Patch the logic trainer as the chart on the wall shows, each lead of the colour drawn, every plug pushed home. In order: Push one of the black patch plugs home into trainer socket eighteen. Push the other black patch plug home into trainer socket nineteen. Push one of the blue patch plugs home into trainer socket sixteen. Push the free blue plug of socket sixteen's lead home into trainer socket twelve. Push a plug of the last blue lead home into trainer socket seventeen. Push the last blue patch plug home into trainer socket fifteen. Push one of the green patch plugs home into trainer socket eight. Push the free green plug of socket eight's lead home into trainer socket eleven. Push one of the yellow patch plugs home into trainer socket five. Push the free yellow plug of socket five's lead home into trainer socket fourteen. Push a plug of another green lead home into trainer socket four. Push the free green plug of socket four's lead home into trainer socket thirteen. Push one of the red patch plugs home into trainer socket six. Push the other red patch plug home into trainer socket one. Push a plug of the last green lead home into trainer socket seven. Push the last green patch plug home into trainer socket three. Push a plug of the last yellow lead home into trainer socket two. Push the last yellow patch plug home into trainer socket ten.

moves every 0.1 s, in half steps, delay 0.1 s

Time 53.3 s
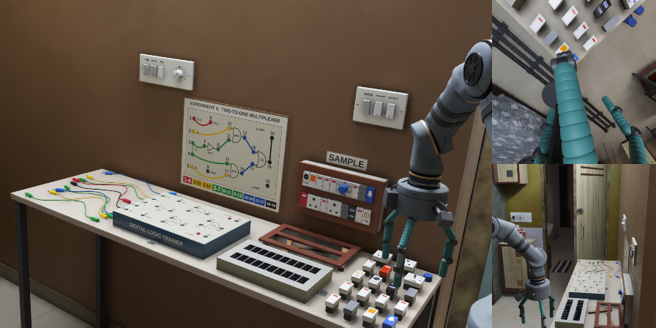C516 R596628504501600500554500584128e602517459

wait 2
B503500498
B506500495
B508500493
B510500491
B513500488
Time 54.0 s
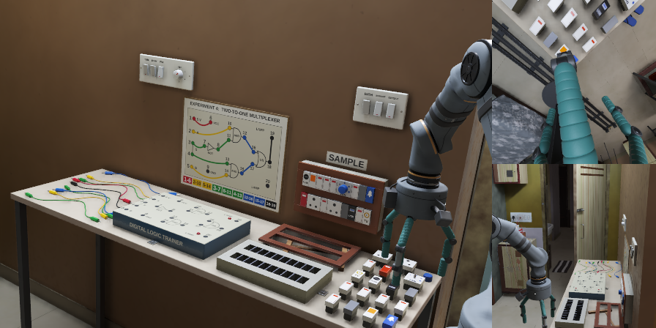C516 R596628506500600500556500583128e601517461

B516501486
B519501484
B522500482
B525501480
B527503478
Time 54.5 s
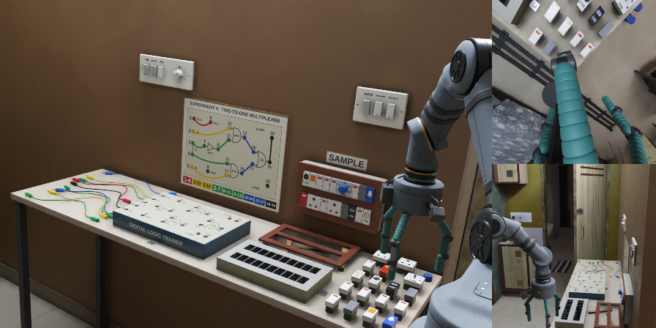C516 R596628511500600500561500579128e597517467

B530503476
B533503474
B536504472
B538506470
B541507468
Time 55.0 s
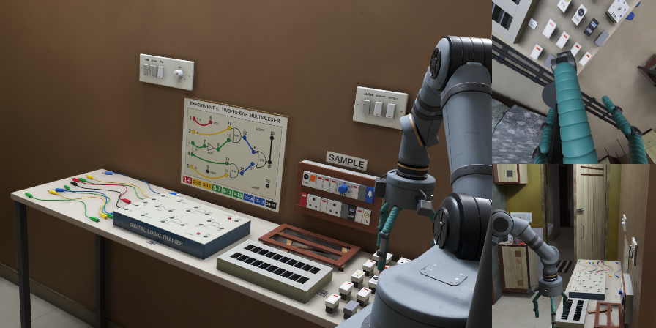C516 R594628519500600500568500574128e592517474

B544508467
B547511465
B549512464
B552514462
B554517461
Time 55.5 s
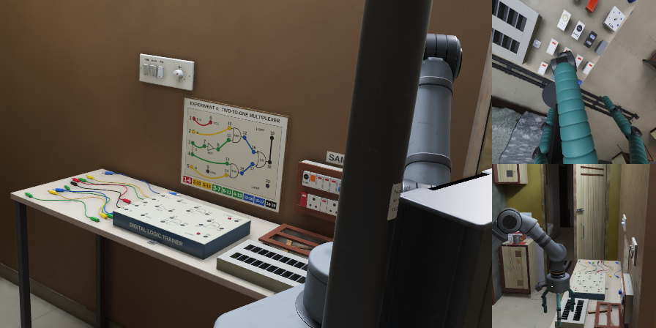C516 R589628530500600500578500563128e580517487

B556519460
B557521458
B559524457
B560527456
B561530456
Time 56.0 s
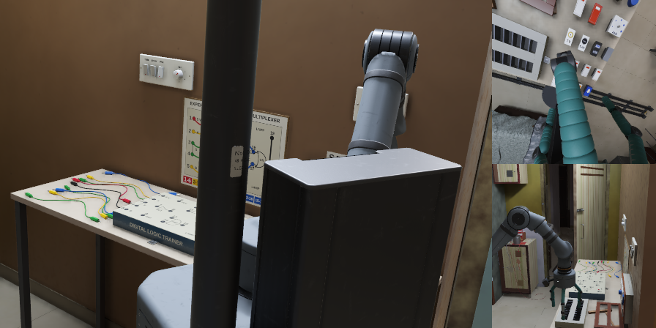C516 R580628541500600499587500550128e564517499

B562532455
B562535454
B561539454
B561542453
B561544453
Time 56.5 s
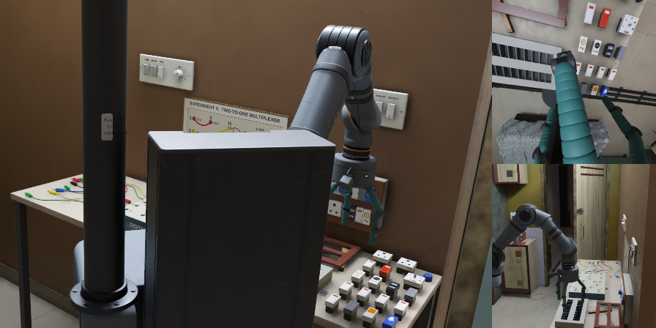C516 R567628550500600499594500534128e544517512

B560546453
B558548453
B556551452
B554553452
B552554453
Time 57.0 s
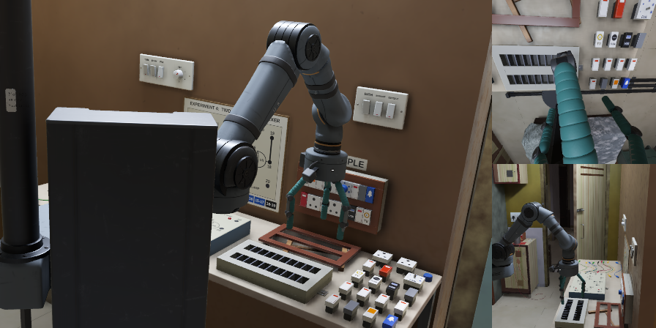C516 R550628556500600499599500516128e521517523

B549555454
B546556454
B543557454
B541557455
B538557456
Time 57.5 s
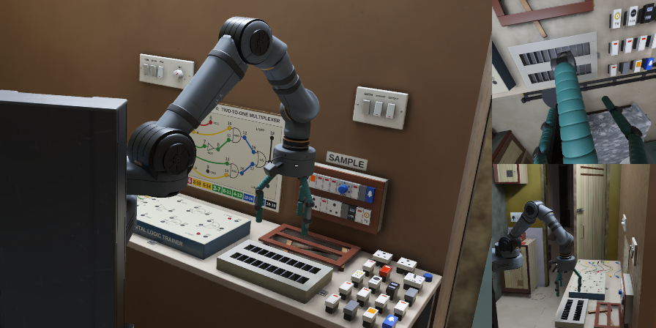C516 R533628559500600499600500500128e501517530

B534557457
B531556458
B529555459
B526553460
B523552461
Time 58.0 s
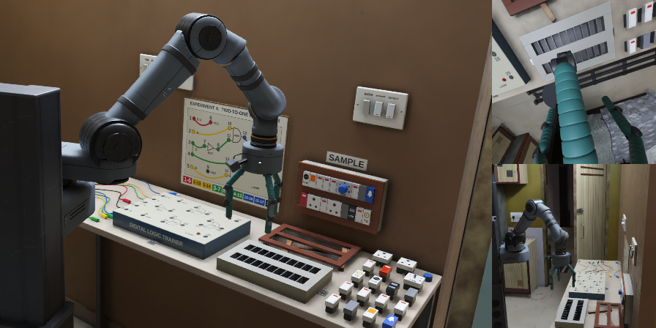C516 R512628560500600499598500482128e473517538

B521550462
B518548464
B515546466
B514543467
B512541469
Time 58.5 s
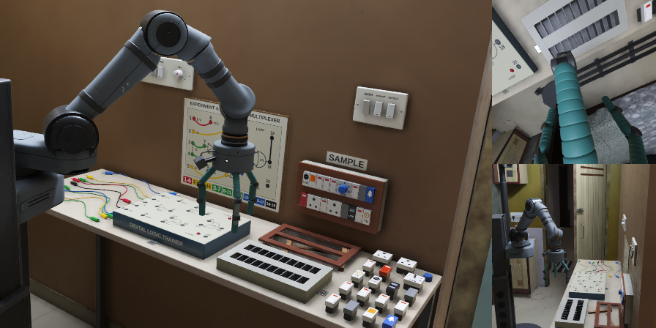C516 R495628557500600500595500469128e454517541

B509539471
B508536473
B507532474
B506529476
B505527479
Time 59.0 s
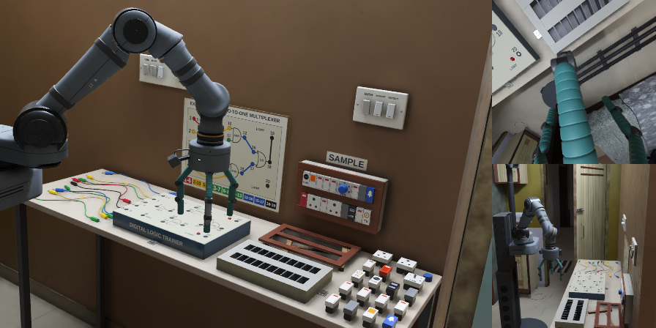C516 R482628555500600500591500460128e439517543

B503525481
B502522483
B503518485
B502515487
B500510489
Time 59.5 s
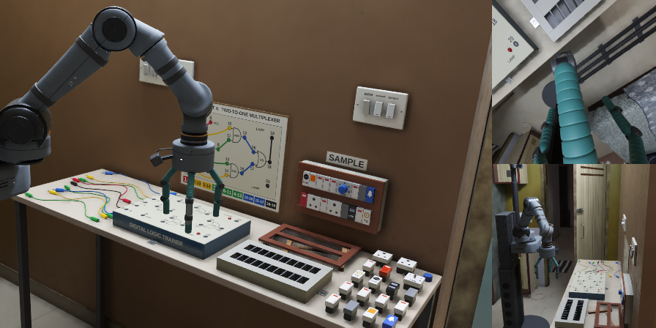C516 R474628553500600499589500454128e430517543

B500504491
B501500494
B500499496
hold
hold
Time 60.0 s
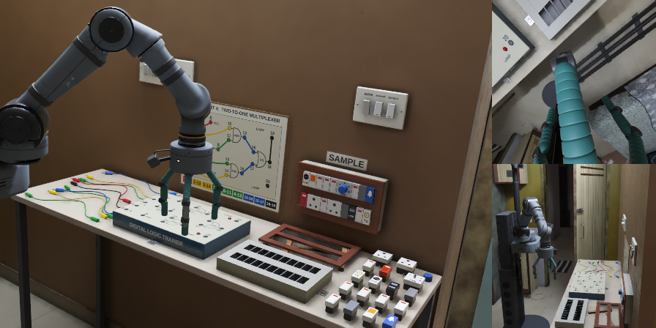C516 R473628550499600499588500452128e430517542

hold
hold
hold
hold
hold
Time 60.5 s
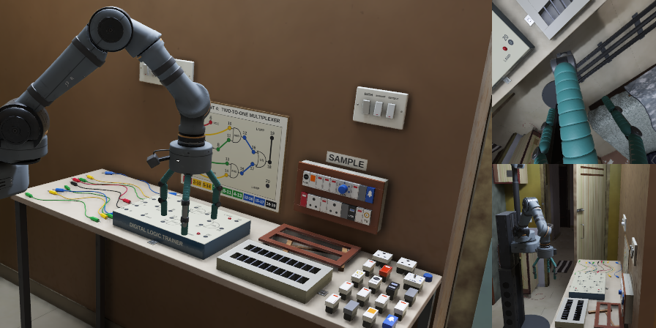C516 R473628550500600499588500452128e429517542

R500510500e500510500
R500524500e500524500
R500534500e500534500
R500534500e500534500
R500522500e498524499
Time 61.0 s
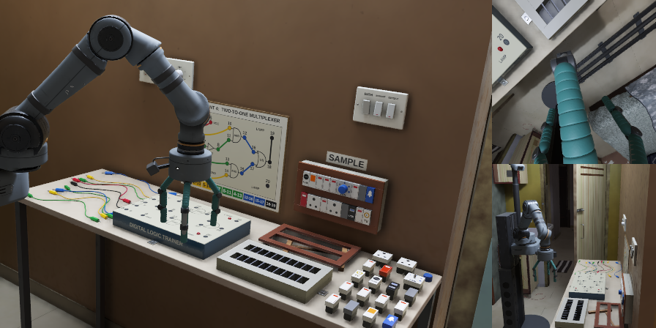C516 R473635550500600499588500452128e430523542

hold
R500500500
hold
hold
hold
R496498509500498500460
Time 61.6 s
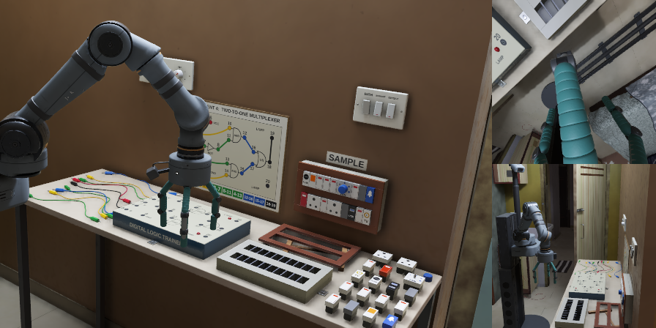C516 R473636550500600499588500452128e429524542

R492496521498494499460
R484494541497488498460
R478490559494484498460
R471486578492480497460
R465484591492476497460
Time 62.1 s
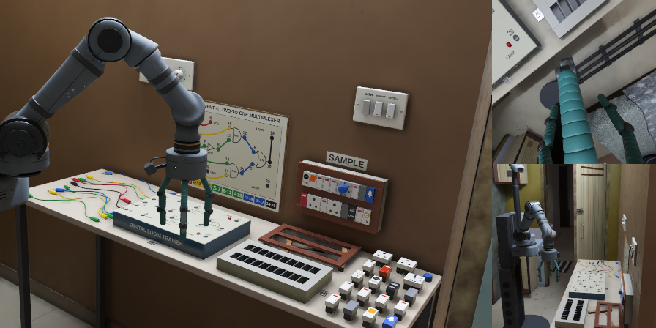C516 R469634560501600496592497461102e425521551

R464482595494474495460
R464482595494474495460
R461484596492474497460
R461482598492474497460
R463482597492474497462
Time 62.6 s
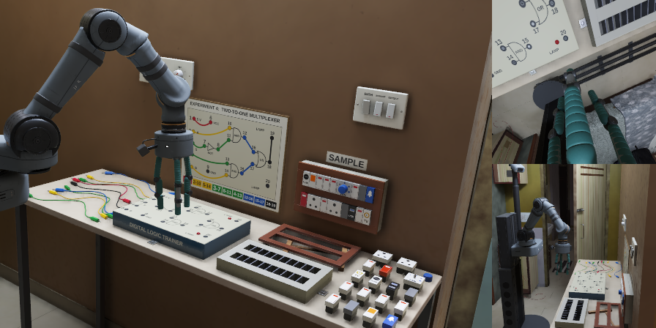C516 R460629586508599490598491485057e417518568

R463482597492474497500
R464484595492474497500
R463484597494474495500
R463484597494474495500
R463482597492474497500
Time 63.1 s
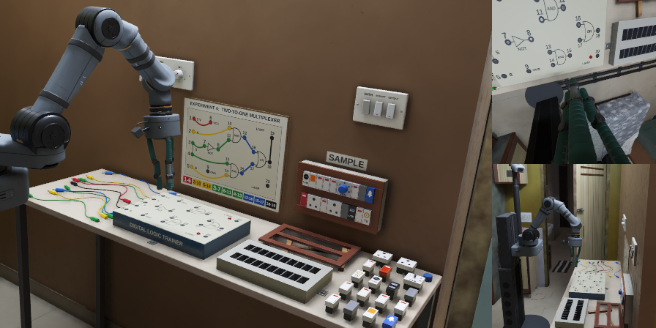C516 R450624613515598486599487510024e410519586

R464484595492474497500
R464484595494474495500
R464484595494474495500
R465482594495476496500
R469486582495478496500
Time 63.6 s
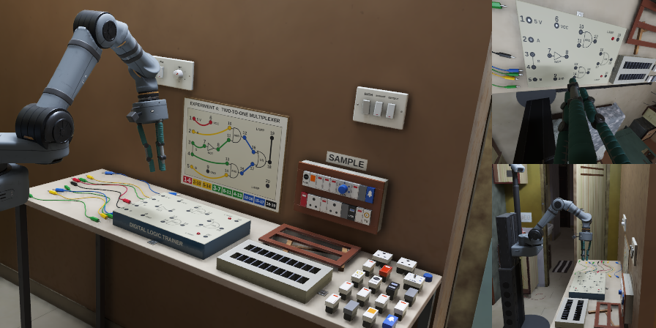C516 R440619639522596483592485535024e402522605

R475488566495482496500
R484492545497488498500
R490496527498492499500
R497498510
hold
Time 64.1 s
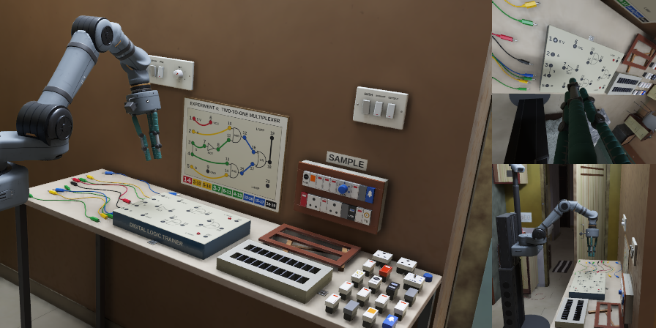C516 R435617653526595483587485547024e398525614

hold
R500500500
R499502502
R494506505500500497500
R484514508496502495500e491516516
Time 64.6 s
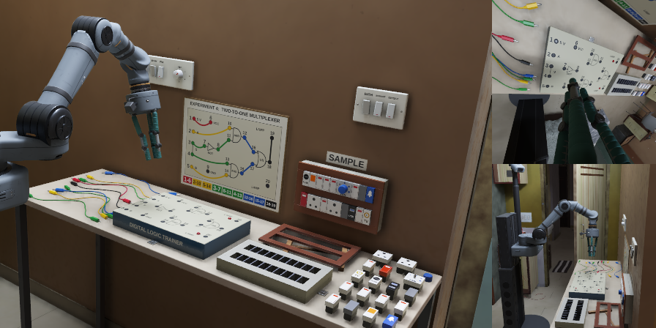C516 R435617653526595483587485547024e399525614

R470530517493506492500
R455544526491508488500
R441556536488510483500
R431564539484510481500
R429568542484510481500
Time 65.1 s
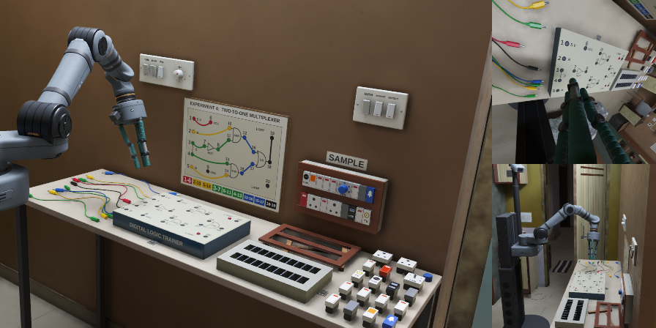C516 R422630661536589471588478542024e388537631

R429568542486510482500
R431568539488510483500
R435568536489510484500
R447568530492508487500
R463562522493504490500
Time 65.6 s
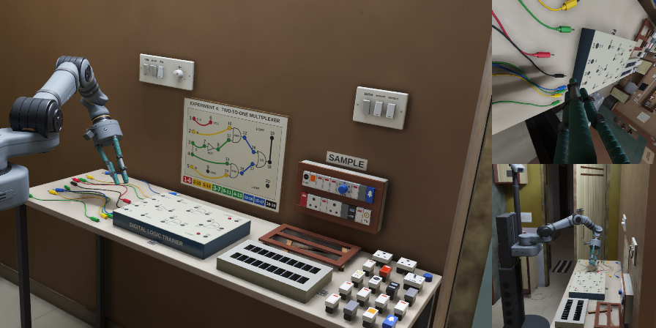C516 R405647671545579458588470537024e373556650

R479546512496502495500
R491528506500500497500
R498512503
R499504502
hold
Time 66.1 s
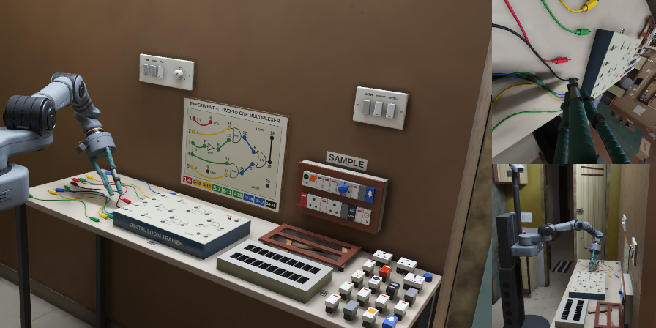C516 R401656673547575455587467536024e366570656

R500500500500500500500
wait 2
R506502495
R512508487
R522514474502500501500
R526518465
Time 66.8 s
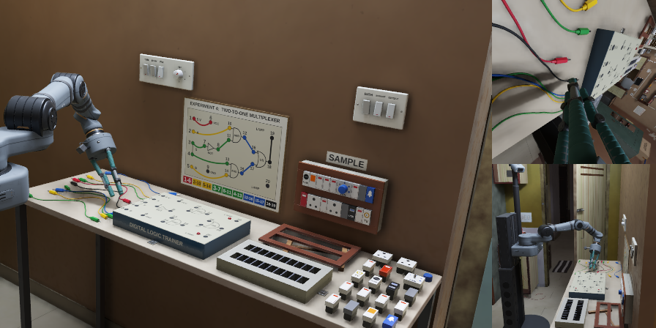C516 R403657672548575455587467536024e369569655

R525520466
R520520477
R511522486e514512488
R505522494
R502520497
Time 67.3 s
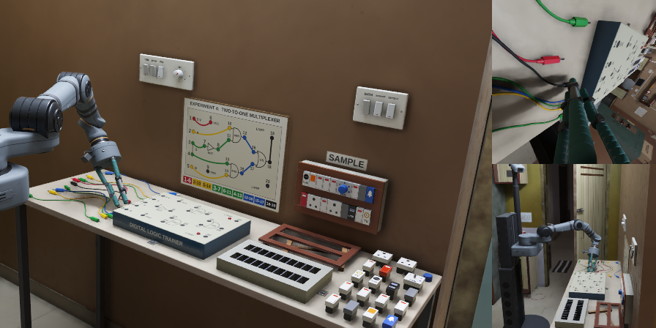C516 R408663665547576455587467536024e373570652

R500516500
hold
R500502500502500501500
hold
hold
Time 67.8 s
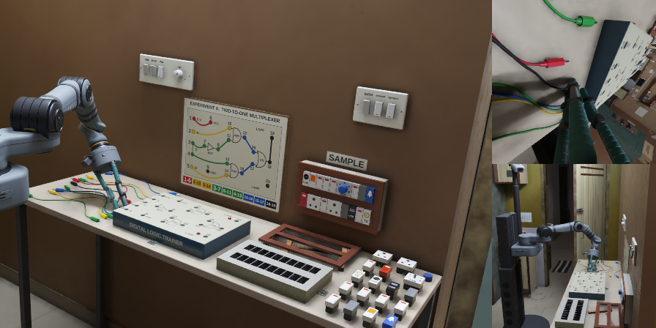C516 R408665665547576456587467536024e373572652

R500504500500500500476
hold
hold
hold
hold
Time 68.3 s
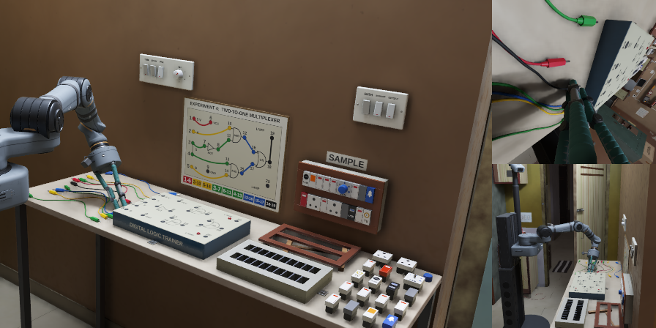C516 R408665665547576456587468536016e373572652

hold
hold
R500492500
R501480498
R507464498505502504500
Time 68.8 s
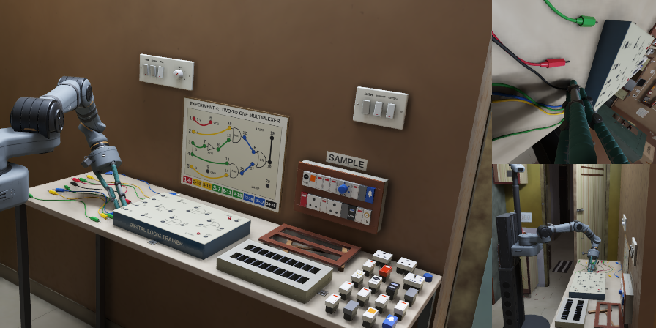C516 R408664665547576456587467536015e373570652

R512454494512504507500
R518452489520508513500
R525452486526510515500
R528450486530512517500
R525446486530512520500
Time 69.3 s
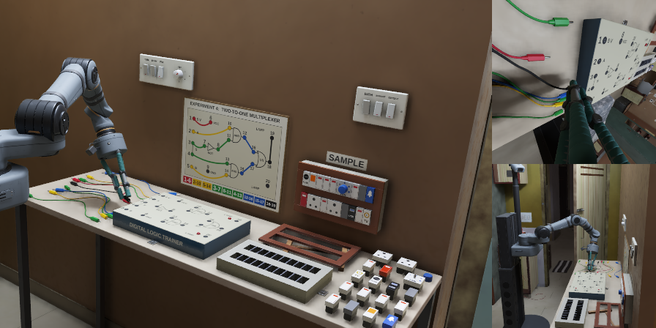C516 R413652662537587468592470525015e385549637

R524444485530510520500
R521444486531510518500
R516442485531512518500
R515440486531512518500
R514440488530510517500
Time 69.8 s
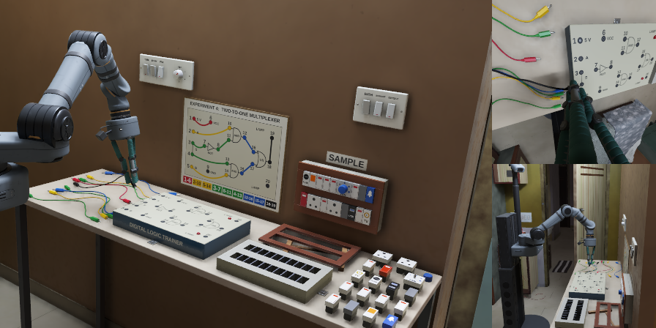C516 R418637658519598494598481508015e396530612

R511440488528510519500
R507438488530510520500
R507436488531510518500
R508434486531510518500
R507434488531510518500
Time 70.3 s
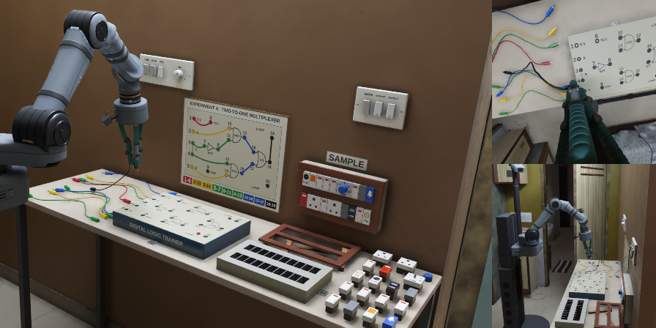C516 R420620654504598521600497495015e401518588

R507436488531510518500
R507436488530510520500
R507434488532508521500
R508434486533508520500
R506434485531510518500
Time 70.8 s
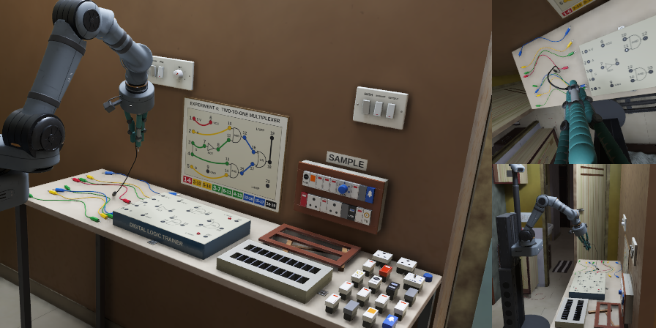C516 R422604651492588547598515489015e402514570

R508434486531510518500
R515436484531510518500
R525442476528508516500
R542458467520506513500
R559478462512504507500e524518471
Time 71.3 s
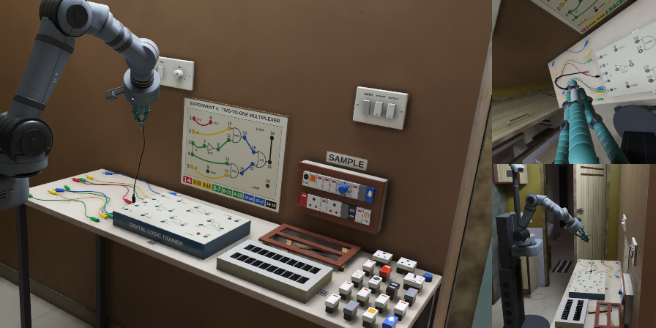C516 R426585645485568572593535487015e402512552

R566494459e532520481
R568502456502500501500
R570508457
R570512457
R568512456
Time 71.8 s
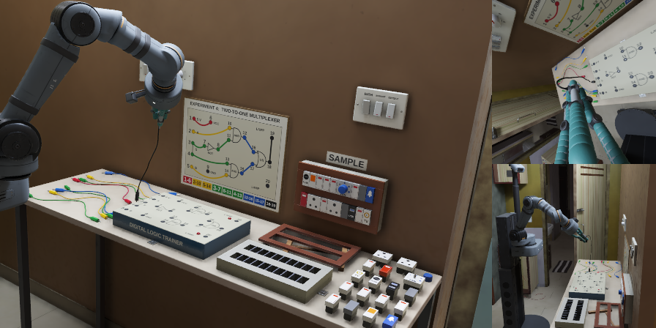C516 R443584635484564575592538487015e409516548

R566514455
R573520452
R581528448
R584538448
R580548453
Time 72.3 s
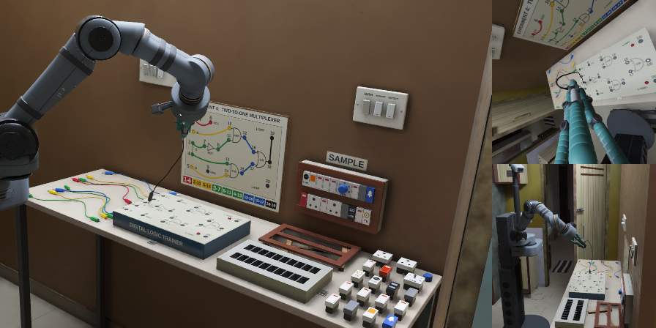C516 R465590620483565575592538487015e427526545

R574564461
R567576470
R560586480
R554594488
R546598495
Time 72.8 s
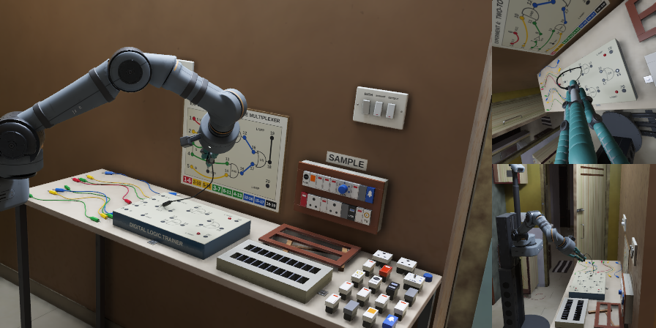C516 R483609611483564575591539488015e444544544

R543600500
R538598503
R531596506
R522584504500502497500
R513570502e512556504
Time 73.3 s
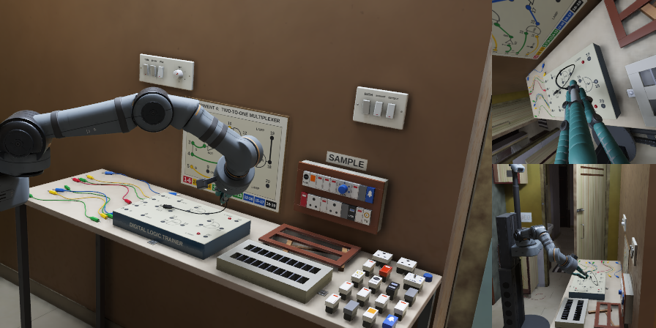C516 R493636611483564575591539488015e454565547

R506548502e504542501
R502530501e502522501
R502514501
hold
R499500502
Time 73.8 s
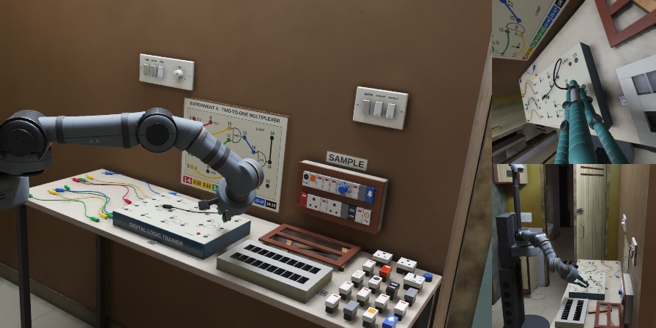C516 R495645611484564575592538487015e455571547

hold
hold
R498506499
R495512496
R494516498500500503500
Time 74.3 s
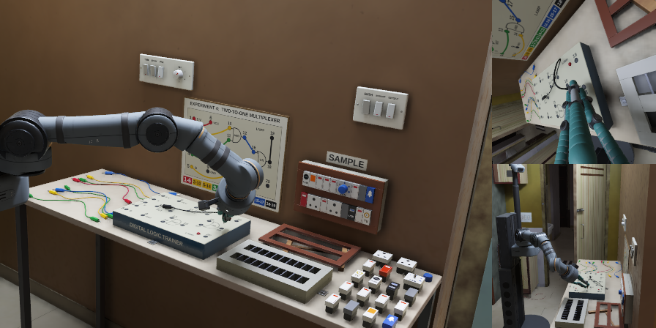C516 R494646611484564575592538487015e455572547

R494516498
R496514499
R498510499
R500510500
R500510500
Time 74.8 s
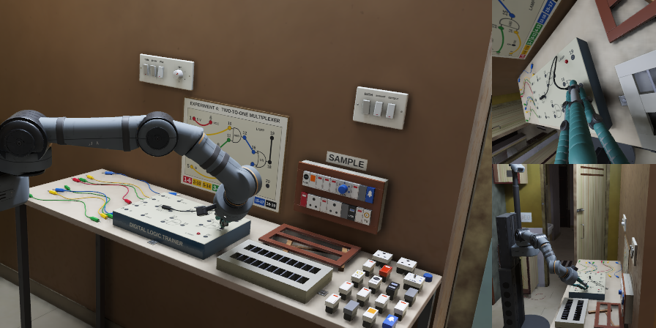C516 R493650610483564575591539487015e455574547

hold
hold
R498506499487500498500
R500508497474500495500
R500508497465500494500
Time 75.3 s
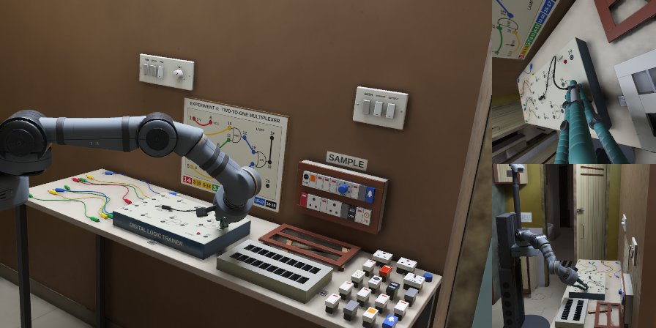C516 R493650611484568572592537485015e454570549

R498510499465500494500
R498508499465500494500
R500510497468500493500
R501514498481500496500
R501520496
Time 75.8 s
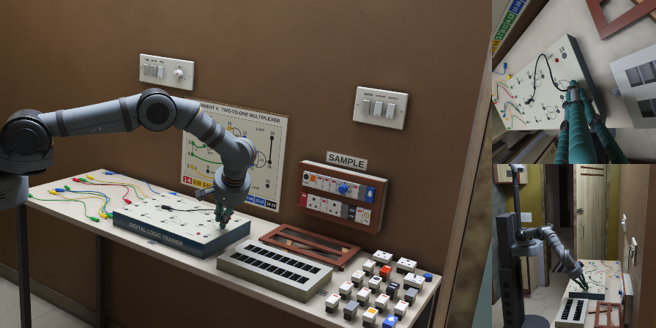C516 R493650611489586550594526476015e451560559

R502524494
R501528496
R501532496
R500534497493498500500
R500532497
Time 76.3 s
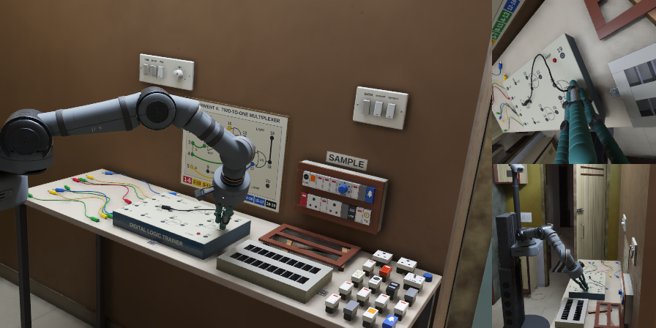C516 R493652611490585551594526476015e452562558

R501536496
hold
hold
R500530497
hold
